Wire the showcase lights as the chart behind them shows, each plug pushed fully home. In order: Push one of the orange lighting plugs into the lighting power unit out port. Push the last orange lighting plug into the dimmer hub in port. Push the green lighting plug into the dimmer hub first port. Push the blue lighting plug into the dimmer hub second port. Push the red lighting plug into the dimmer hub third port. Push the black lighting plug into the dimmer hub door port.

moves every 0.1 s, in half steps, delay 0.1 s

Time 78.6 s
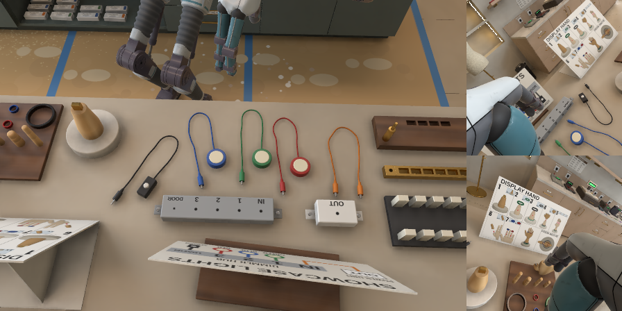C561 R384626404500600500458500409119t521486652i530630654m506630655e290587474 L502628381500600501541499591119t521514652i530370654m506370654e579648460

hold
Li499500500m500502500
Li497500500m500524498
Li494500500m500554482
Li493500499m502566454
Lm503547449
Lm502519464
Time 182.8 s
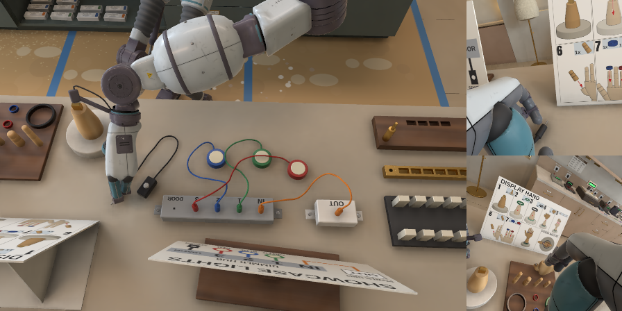C561 R384626404500600500458500409119t521486652i530630654m506630655e290587474 L427701338465593488468500595024t524473633i525411636m509446592e544627410

L506510485
L512520470
L512526472
L508526482
L505522491500500500500
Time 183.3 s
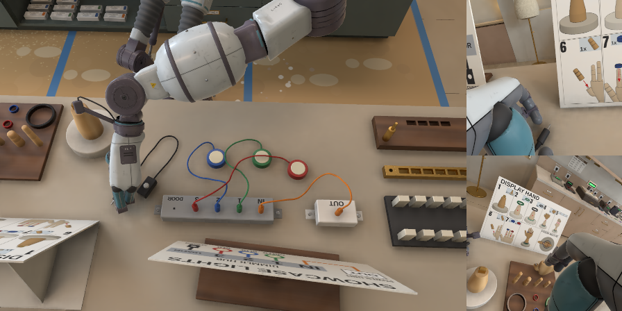C561 R384626404500600500458500409119t521486652i530630654m506630655e290587474 L430705333465593489468500595024t524473633i525411636m509446592e543627410

L502518497
L500512500
L500510500
Li500499500
hold
L500510500
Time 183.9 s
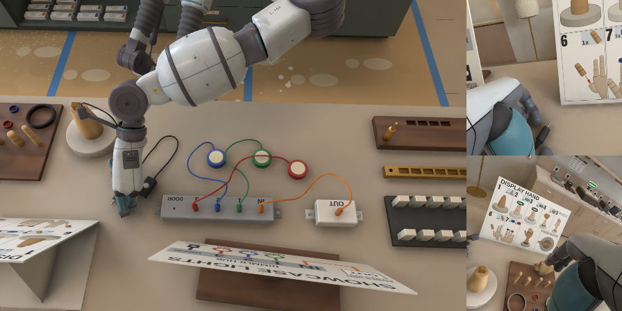C561 R384626404500600500458500409119t521486652i530630654m506630655e290587474 L430708332465593489468500595024t524473633i525411635m509446592e543628410

hold
Lt500499501i500501501
Lt499495501i500504501
hold
Lt500496500i501505500
Lt500497500i501505500
Li501505500
Lt499498500i500505500
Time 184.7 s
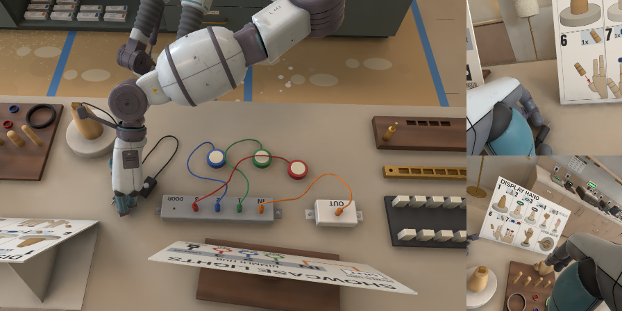C561 R384626404500600500458500409119t521486652i530630654m506630655e290587474 L430708332465593489468500595017t525469633i526417635m509446592e543628409

Lt499497500i500505500
Lt499496500i500505500
Lt499496501i500504501
Lt499496501i500504501
Lt499496501i500505500
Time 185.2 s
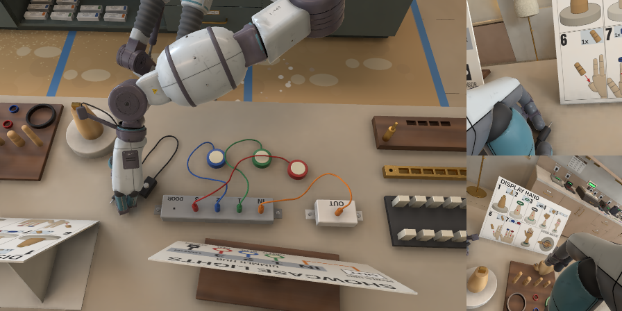C561 R384626404500600500458500409119t521486652i530630654m506630655e290587474 L430708332465593489468499595010t525466632i526424635m509446592e543628409

Lt499496500i501505500
Lt499496500i501505500
Lt499500500i500501499
Lt500496499i501504498m500500498
Lt500493498i501507496m500501496
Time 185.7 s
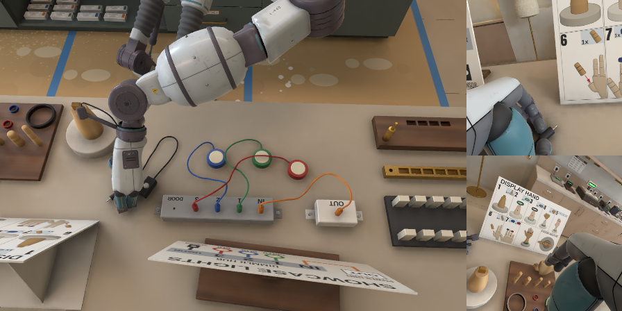C561 R384626404500600500458500409119t521486652i530630654m506630655e290587474 L430708332465593489468500595004t525462632i527430635m509446592e543628409

Lt500491497i501508496
Lt500490497i501508496m500500496
Lm500500496
Li502508497m500500496
Lt501491498m500500496
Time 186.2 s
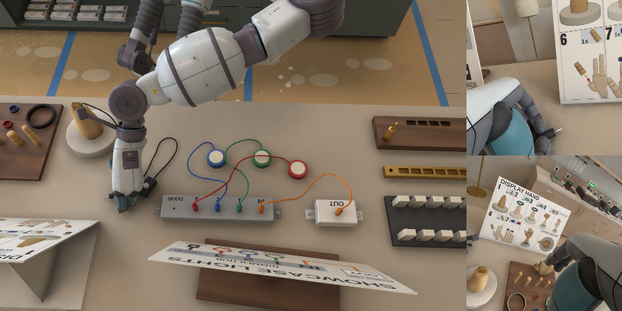C561 R384626404500600500458500409119t521486652i530630654m506630655e290587474 L430708332465593489468500595000t525459631i528433634m509446586e543628409

Lm500500496
hold
L503506499t502489496i501510494m500499497
L503496499t502486495i501513492
L504482498499502497500t502486494i501514491m500499498
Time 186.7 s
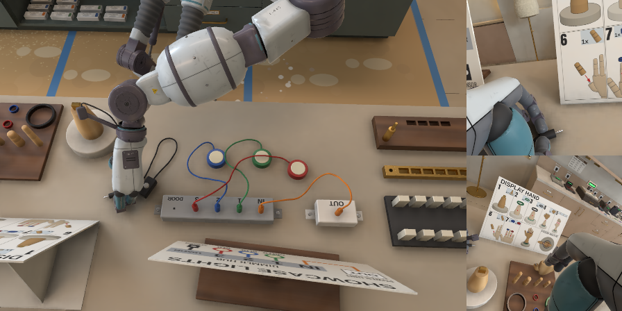C561 R384626404500600500458500409119t521486652i530630654m506630655e290587474 L430708332465593488468500595000t525459632i529433635m509446581e543628409

L506464497497508494500t502486494i500514492m500498498
L511450497492516486500t503490496i498510495e514490512
L519440495486526476500t503493498i498507497
L528438491482536464500
L535444488478540458500
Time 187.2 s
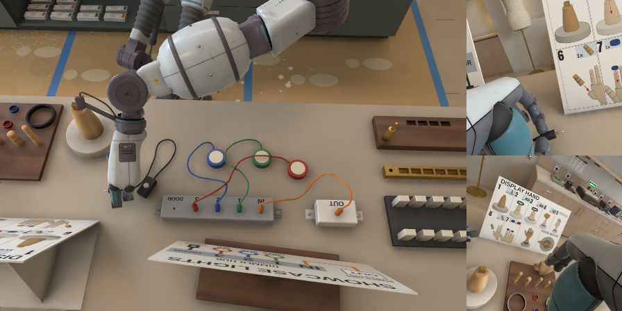C561 R384626404500600500458500409119t521486652i530630654m506630655e290587474 L433698331474596486480508598000t523459633i529433635m509444578e546626412

L538454487477540457500t503491497
L540460486478538455500t503490496i501509495
L542466487479536453500t503488495i501511494
L541472489477536452500t504487494i502512493e520502521
L542478487478534450500t504485493i503513492e521510519
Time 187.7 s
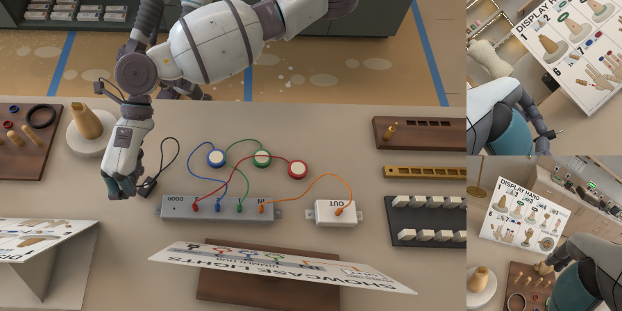C561 R384626404500600500458500409119t521486652i530630654m506630655e290587474 L444685327507595470524528593000t524458633i527433636m509444578e551622418

L542484487476532449500t504484492i503515490e517504519
L540490486477530448500e516504516
L541498489478528446500i503515491e518510517
L537500489476526445500t503488494i502512493e514508512
L535510492476524445500t503487494e512508511
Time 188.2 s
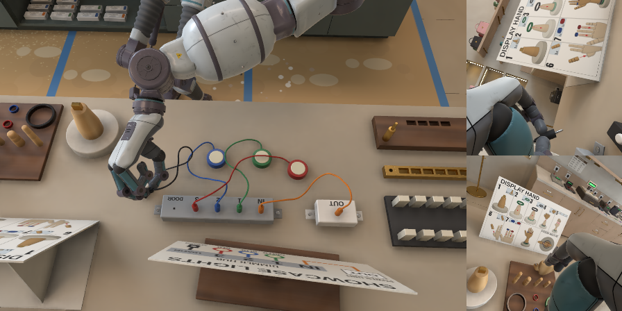C561 R384626404500600500458500409119t521486652i530630654m506630655e290587474 L457680322536575444563525573000t525458633i528433636m509444578e556624423

L530516492476522445500t503488494i502511493e509506508
L523520492480518451500t503492497i502507496e505508503
L515520495484512463500t501492497i502508496e499508497
L508520498491508476500t500492497
L504518500495504485500
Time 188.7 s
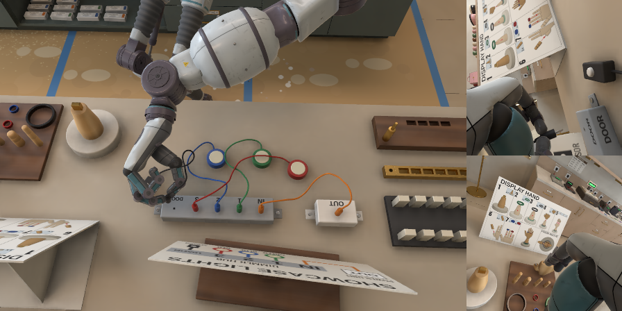C561 R384626404500600500458500409119t521486652i530630654m506630655e290587474 L465683319550541424582504556000t525458633i528433636m509444578e558626424

L502510501498502492500
hold
L500500500
hold
L500502500499500502500
L499512502496500502500
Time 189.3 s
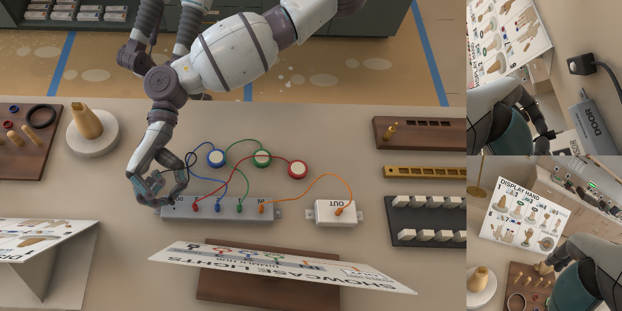C561 R384626404500600500458500409119t521486652i530630654m506630655e290587474 L465685319551536422584499554000t524458633i529433636m509444578e557626423

L500520504493500505500
L500524504493500505500
L501522503
L500516500499500502500
L500510500
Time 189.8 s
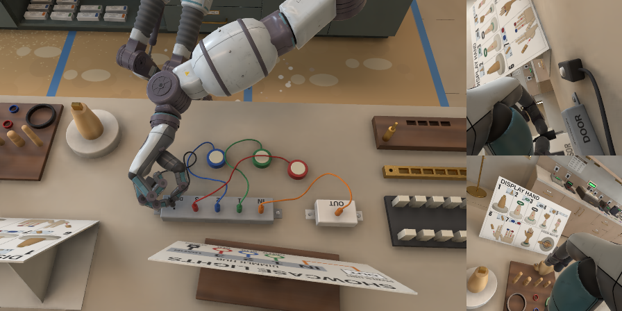C561 R384626404500600500458500409119t521486652i530630654m506630655e290587474 L465690320550534420584504554000t523458633i529433636m509444578e557628423

L500508500
L500508500
L500506500
L502506501
L502508501
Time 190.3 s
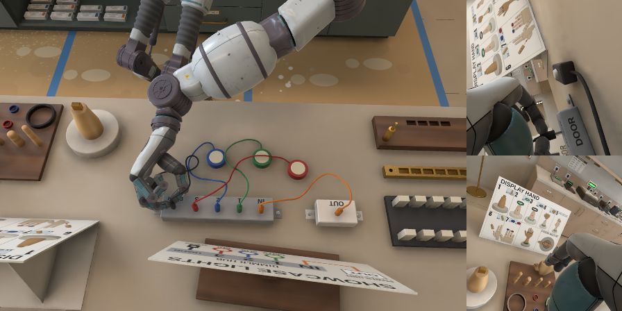C561 R384626404500600500458500409119t521486652i530630654m506630655e290587474 L465692320550534420584505555000t523458633i528433636m509444578e556629422

L500510500t502491497i501510495
L500508500t502489496i501512494
Lt503488495i502513493
Lt503485493i503515491
Lt503484493i502517490
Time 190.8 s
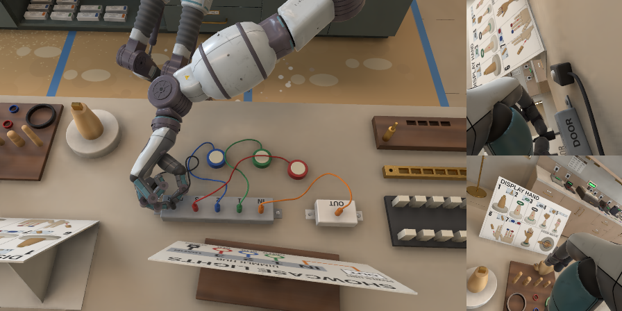C561 R384626404500600500458500409119t521486652i530630654m506630655e290587474 L465693320550534420584505554000t523458633i529433637m509444578e556629422

Lt503482491i500519487
hold
Lt504484492i503517489
Lt503488495i503513492
L500500500498500499500t502491496i502510494
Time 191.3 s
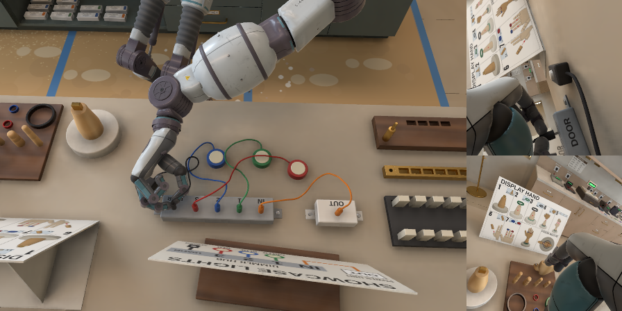C561 R384626404500600500458500409119t521486652i530630654m506630655e290587474 L465693320550534420584505555000t522458633i527433637m509444578e556629422

L499502502496500500500
L497504501495500501500
L499508502t503490496i502511494
L500510500t503488495i502512493
L501512498t504487494i503514491
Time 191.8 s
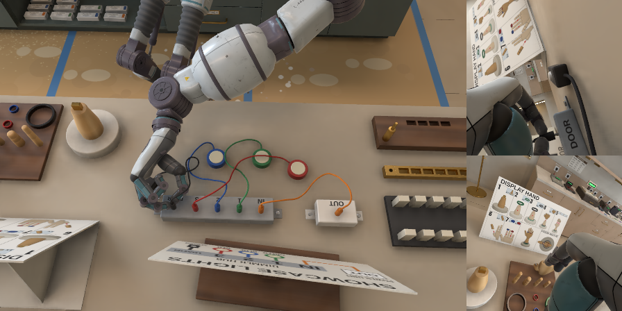C561 R384626404500600500458500409119t521486652i530630654m506630655e290587474 L465693321550532419584507554000t522458634i527433637m509444578e556629422

L500514496t504485493i503515490
L501516498t505483492i504517489
L501518498t505482491i504518488
Li503518488
L501514498
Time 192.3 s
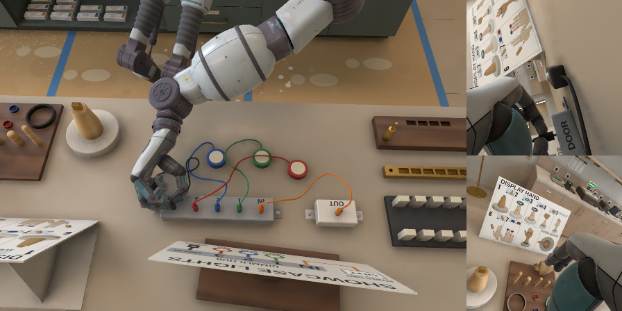C561 R384626404500600500458500409119t521486652i530630654m506630655e290587474 L465694320550532419584507554000t521458633i527433637m509444578e555629421

hold
hold
L503512499
L502510501500500500500
L502512501
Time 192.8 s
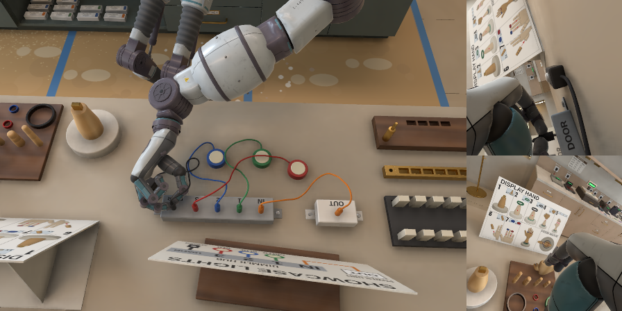C561 R384626404500600500458500409119t521486652i530630654m506630655e290587474 L465694321550532419584507554000t521458633i527433637m509444578e555629421

L502516501
L500518500
L499520497
L501522498
L503522499
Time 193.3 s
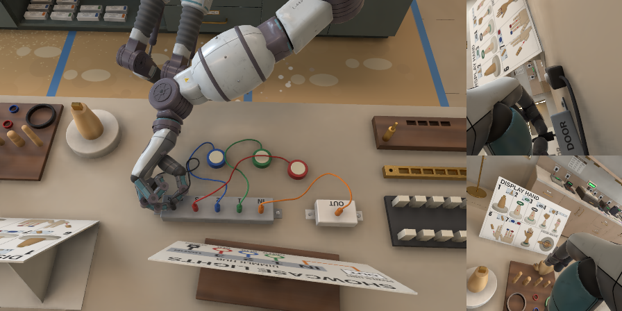C561 R384626405500600500458500409119t521486652i530630654m506630655e290587474 L465695321550532419584507554000t520457633i527433637m509444578e555629421

hold
hold
L500512500t506484492i504516489m500501502
L500506500t505493497i501504494m500501506
L500502500t504504501i499491498m500500509
L498500499t504508502i499487499m499501512
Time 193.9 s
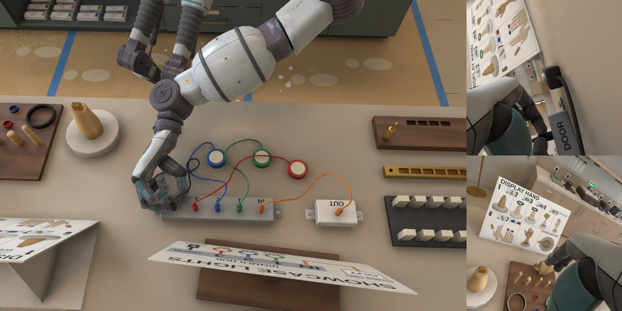C561 R384626404500600500458500409119t521486652i530630654m506630655e290587474 L465696320550532419584507554000t521457633i527431636m509445582e555630421

Lt502509502i498486500
Lt501506500i499493500
L500494500t500502499
L502490501t500500499i500501500
L502490501
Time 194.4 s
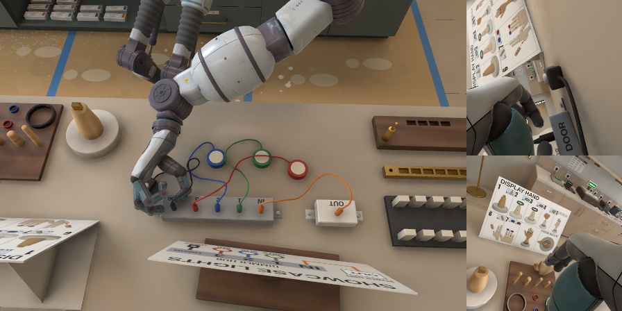C561 R384626404500600500458500409119t521486652i530630654m506630655e290587474 L465695320550532419584507554013t524465634i526418635m508446592e555629421

L500490500
hold
hold
hold
L489496519t500504500i500496500
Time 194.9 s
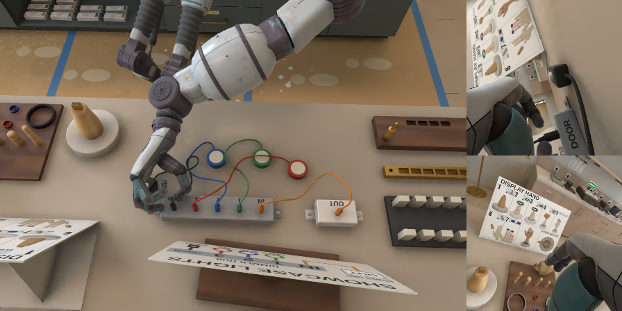C561 R384626404500600500458500409119t521486652i530630654m506630655e290587474 L465693320550532419584507554013t524465633i526418635m508446592e556629422

L474490541503500502500t500508501i499493500
L469484549520500514500t500510500i499491500
L472478549541500526500t500509500
L484468544551502532500t500506499
L500458539550504533500
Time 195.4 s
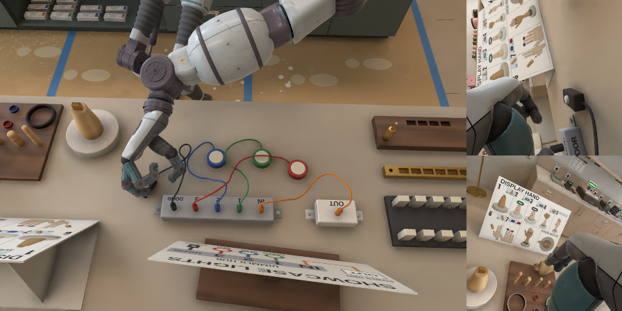C561 R384626404500600500458500409119t521486652i530630654m506630655e290587474 L458690331544553428583506555028t524476633i525409635m508446592e558627424

L522452534547502534500
L542448527548500532500t500499500
L558440524546500529500t500497501
L568434526542498524500
L578432529529498517500
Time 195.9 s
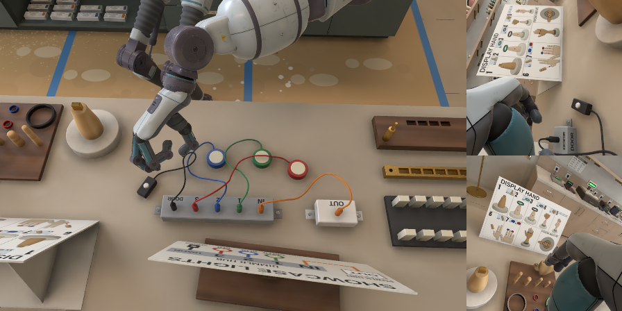C561 R384626404500600500458500409119t521486652i530630654m506630655e290587474 L467678341524587457582505557028t524476633i525409635m508446592e570632440

L583430529520500509500
L571440525511500504500
L555456518e513520526
L530478508
L511494502
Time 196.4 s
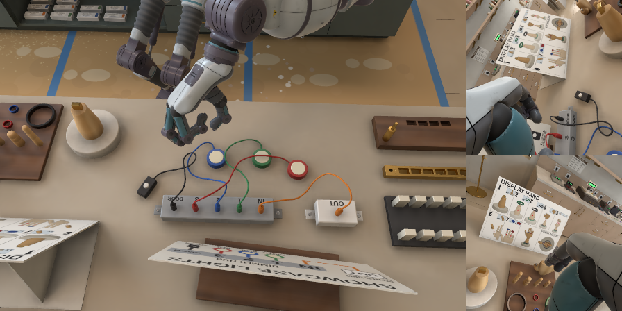C561 R384626404500600500458500409119t521486652i530630654m506630655e290587474 L484662348518593468582504558027t524475634i525409635m508446592e576642452

hold
hold
hold
hold
hold
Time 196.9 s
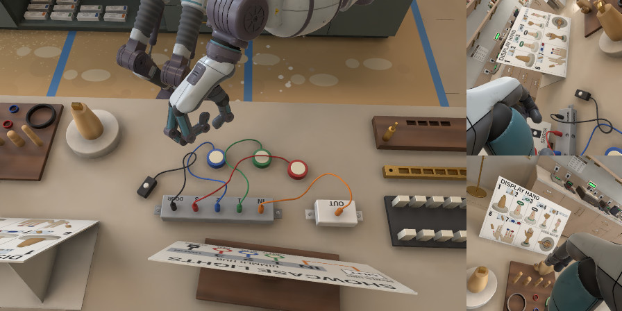C561 R384626404500600500458500409119t521486652i530630654m506630655e290587474 L484662348519593469581503558027t524475634i525409635m508446592e576642452

hold
hold
hold
hold
hold
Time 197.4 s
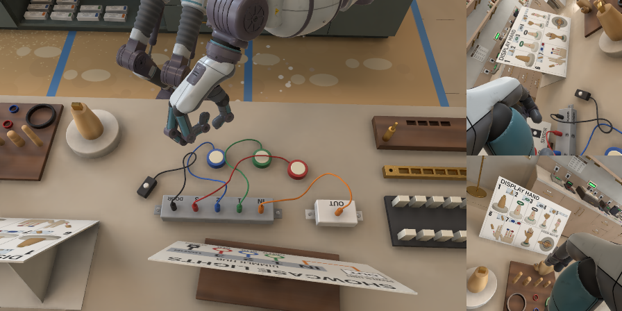C561 R384626404500600500458500409119t521486652i530630654m506630655e290587474 L484662348519593469581503558027t524475634i525409635m508446592e576642452

done
